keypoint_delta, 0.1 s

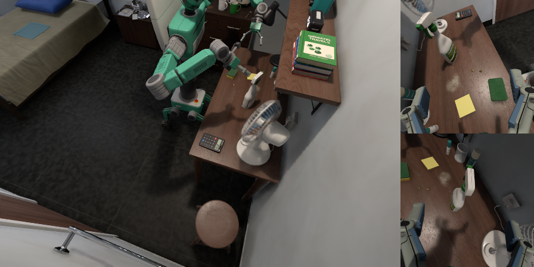R 243 682 843, 66 71 23, 51 -20 -84, 116. L 366 748 1204, -26 64 -72, -92 7 39, 116. Base. Camera 1030, 2 85 53, 100 -2 0

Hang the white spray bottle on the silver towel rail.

R549523495470493518492519529 L500500500500500500500500500 B500500500
